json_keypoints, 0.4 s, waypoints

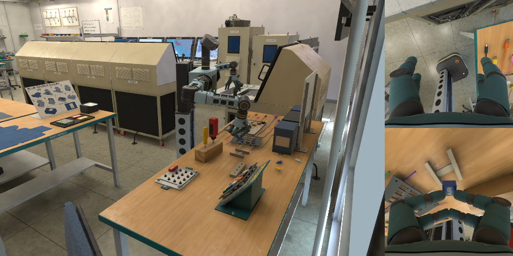R 343 -463 115, -13 17 -98, -75 -66 -1, 11, tips 19 -13 109, 19 15 109, -19 5 108, -19 -5 108. L 201 470 197, 0 0 -100, 86 -50 0, 112, tips 19 66 131, 19 -66 131, -19 -66 131, -19 66 131. Base. Camera 462 -1912 703, -25 91 -35, 97 26 -1
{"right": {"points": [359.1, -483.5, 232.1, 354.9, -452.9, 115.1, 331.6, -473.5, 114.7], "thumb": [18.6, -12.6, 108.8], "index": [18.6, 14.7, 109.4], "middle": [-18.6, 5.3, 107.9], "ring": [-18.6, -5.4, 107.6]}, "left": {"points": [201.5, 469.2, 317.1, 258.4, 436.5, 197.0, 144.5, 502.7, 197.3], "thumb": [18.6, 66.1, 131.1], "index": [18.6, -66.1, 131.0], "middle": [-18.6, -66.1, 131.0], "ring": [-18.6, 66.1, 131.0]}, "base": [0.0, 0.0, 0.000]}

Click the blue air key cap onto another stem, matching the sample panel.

{"right": {"points": [284.2, -598.4, 212.2, 289.2, -571.3, 94.9, 269.6, -575.3, 94.9], "thumb": [18.6, -5.6, 103.8], "index": [18.6, 3.7, 101.7], "middle": [-18.6, -3.7, 100.9], "ring": [-18.6, 2.8, 101.3]}, "base": [-0.1, -0.2, 0.000]}
